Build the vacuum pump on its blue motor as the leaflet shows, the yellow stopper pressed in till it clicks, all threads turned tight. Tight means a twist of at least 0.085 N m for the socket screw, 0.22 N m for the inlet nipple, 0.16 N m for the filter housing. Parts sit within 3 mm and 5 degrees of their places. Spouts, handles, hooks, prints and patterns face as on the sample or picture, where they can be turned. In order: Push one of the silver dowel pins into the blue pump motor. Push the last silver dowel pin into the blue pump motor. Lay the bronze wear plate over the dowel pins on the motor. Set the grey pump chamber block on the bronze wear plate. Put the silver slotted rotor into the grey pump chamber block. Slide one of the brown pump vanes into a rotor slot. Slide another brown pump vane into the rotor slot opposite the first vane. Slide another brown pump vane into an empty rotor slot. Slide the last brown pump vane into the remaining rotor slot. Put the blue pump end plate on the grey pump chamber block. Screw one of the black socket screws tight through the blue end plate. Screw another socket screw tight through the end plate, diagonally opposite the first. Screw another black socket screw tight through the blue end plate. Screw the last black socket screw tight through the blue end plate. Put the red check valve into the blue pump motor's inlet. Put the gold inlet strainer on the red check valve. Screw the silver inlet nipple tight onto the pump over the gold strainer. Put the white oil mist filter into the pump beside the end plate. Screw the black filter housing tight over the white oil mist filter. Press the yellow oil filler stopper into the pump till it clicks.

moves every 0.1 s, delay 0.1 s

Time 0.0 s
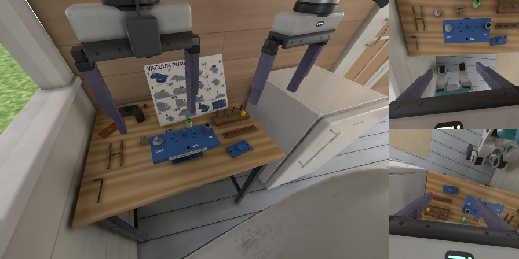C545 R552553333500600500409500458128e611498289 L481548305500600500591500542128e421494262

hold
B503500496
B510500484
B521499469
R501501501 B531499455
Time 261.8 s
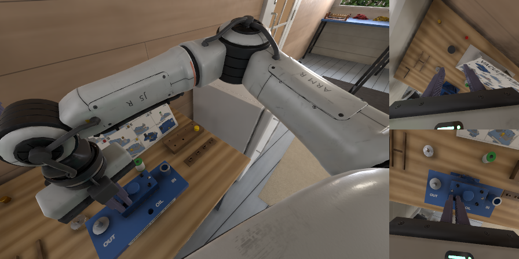C545 R454597279500600500577500564007e517520318 L385559308500600500500500600054e380510236

R499500501500558500500
R500500501500558501500
R500500501500558500500
R500500501500558500500
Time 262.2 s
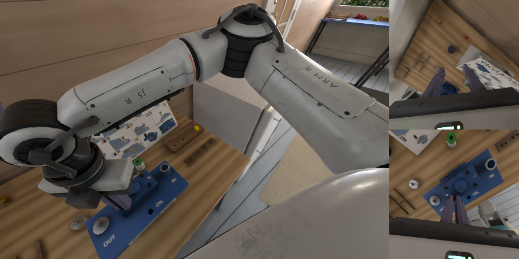C545 R454597279500600500598500482007e518516317 L385559308500600500500500600054e381510236

R500500501501554500500
R500500501501534500500
hold
hold
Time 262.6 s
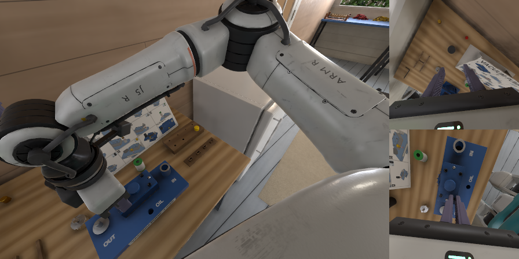C545 R454597279500600500577500436007e518514316 L385559308500600500500500600054e381510236

hold
R500500501500500500510
hold
hold
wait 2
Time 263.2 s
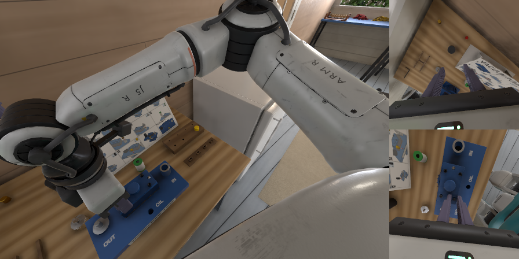C545 R454597280500600500576500436017e518514316 L385559308500600500500500600054e381510236

R500500499
R500500499500487500500
R500500499500464500500
R500500500500448500500
R500501500500443500500
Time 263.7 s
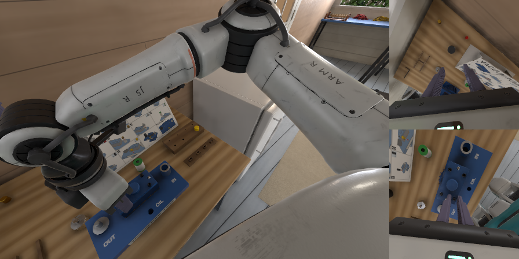C545 R454597279500600500594500466017e518516317 L385559308500600500500500600054e381510236

R500500500500442500500
R500500500501442500500
R500500500501442500500
R500500500500441500500
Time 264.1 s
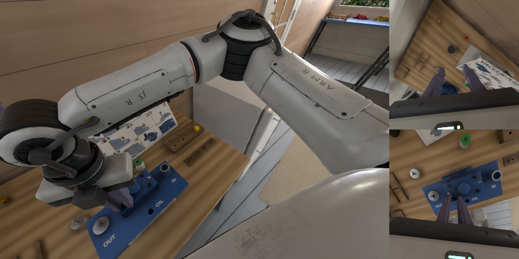C545 R454597279500600501587500549017e517520318 L385559308500600500500500600054e381510236

R500500500500442500500
R500500501500442500500
R500501500500442500500
R500500500500442500500
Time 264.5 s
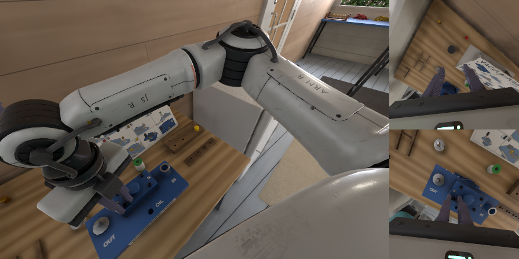C545 R454597279500600500518500598017e518524319 L385559308500600500500500600054e381510236

R500500500500442500500
R500500500500442500500
R500500500500442499500
R500500500500442499500
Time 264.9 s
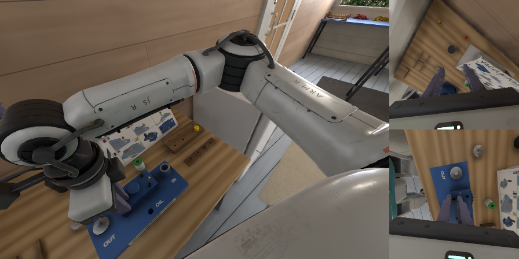C545 R454597279499600500445500584017e518526319 L385559308500600500500500600054e381510236

R500500499500442500500
R500500500500442500500
R500500500500442500500e500500500
R500500500500442500500
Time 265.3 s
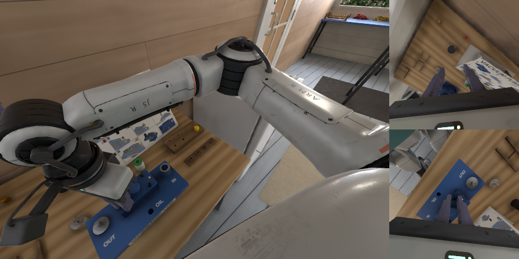C545 R454597279500600500400500501017e518528319 L385559308500600500500500600054e381510236

R500500500500442500500
R500500500500442500500
R500501500500442500500
R500500500500442500500
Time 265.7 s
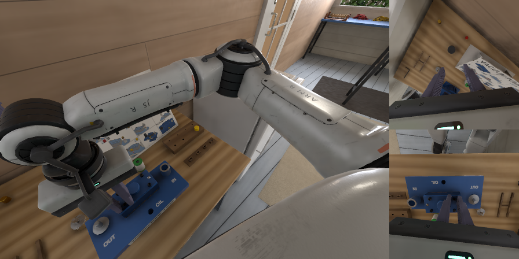C545 R454597279500600500427500432017e518529319 L385559308500600500500500600054e381510236

R500500500500455500500
R500500500501478500500
hold
hold
